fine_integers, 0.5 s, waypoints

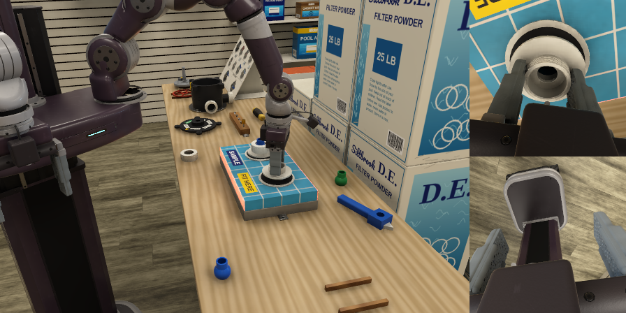R 327 -125 1081, 0 0 -100, 0 -100 0, 94. L 352 467 919, -1 0 -100, -49 87 0, 46. Base. Camera 926 -247 1399, -65 62 -44, 70 71 -3
32660,-12541,108088,31393,2,-31,9400,35228,46656,91885,8011,-30277,25,4609,0,0,0

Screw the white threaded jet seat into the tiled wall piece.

32618,-12606,108095,31396,1,-3,9400,35132,46593,91239,-1481,-31298,152,3611,2,-7,-6
